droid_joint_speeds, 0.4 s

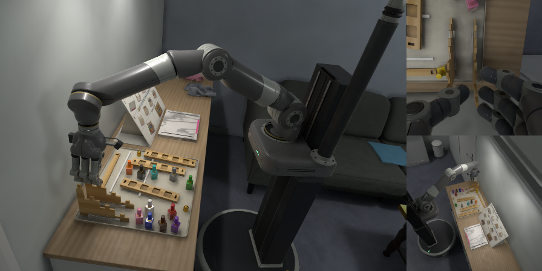R joints -9 56 10 56 -29 80 -83, 763 189 990, 1 6 -100, 22 97 6, 12, tips 0 -19 175, 30 16 178, 0 16 178, -30 16 178. Torso joints 796. Base. Camera 558 920 1687, -16 -81 -57, -99 10 13

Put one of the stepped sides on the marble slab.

[-0.03, 0.19, -0.01, -0.26, -0.04, 0.11, -0.10, 0.92, 0.000, 0.000, 0.000, 0.000, 0.000, 0.000, 0.000, 0.000, 0.000, 0.000, 0.000, 0.000, 0.000, 0.000, 0.000, 0.000]
